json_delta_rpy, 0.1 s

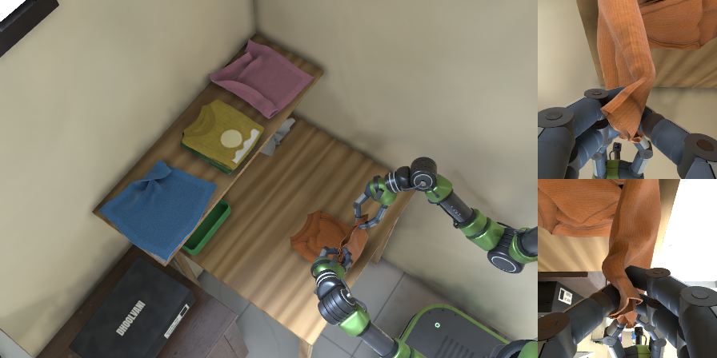R 543 -56 965, 5 70 -72, -100 0 -8, 0, tips 0 -7 146, 12 5 147, -12 5 147. L 542 61 965, 5 -75 -66, 100 0 8, 0, tips 0 6 146, 12 -5 147, -12 -5 148. Base. Camera 368 557 2493, 29 -34 -90, -81 -58 -4

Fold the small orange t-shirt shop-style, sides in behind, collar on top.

{"right": {"position": {"x": 7.4, "y": 0.0, "z": -2.9}, "rotation": {"roll": -0.3, "pitch": 2.0, "yaw": 0.0}}, "left": {"position": {"x": 7.3, "y": 0.0, "z": -2.4}, "rotation": {"roll": 0.4, "pitch": 2.1, "yaw": 0.0}}}
